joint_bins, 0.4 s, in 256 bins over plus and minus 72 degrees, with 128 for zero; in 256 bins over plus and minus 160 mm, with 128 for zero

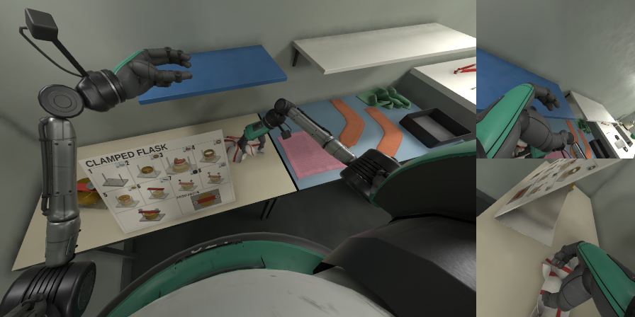R joints 31 31 -30 67 76 -73 -76, 493 -206 869, 0 1 -100, 17 99 0, 50, tips 15 15 125, 23 80 125, 6 81 125, -10 40 66, -21 39 60. L joints 21 15 -14 119 63 -57 57, 467 -13 1254, -7 -98 -17, -100 8 -1, 43, tips 15 -20 124, 24 -76 125, 6 -80 125, -10 -40 66, -21 -39 60. Torso joints 401. Base. Head -16 55. Camera 75 -21 1448, 55 -16 -82, -28 -96 0

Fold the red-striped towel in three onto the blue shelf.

137 120 124 115 127 125 119 113 128 130 127 128 127 128 128 128 128 128 129 128 128 128 127 129 127 127 127 128 128 128 87 128 128 128 128 129 128 128 130 128 128 128 127 128 128 128 128 128 128 128 128 128
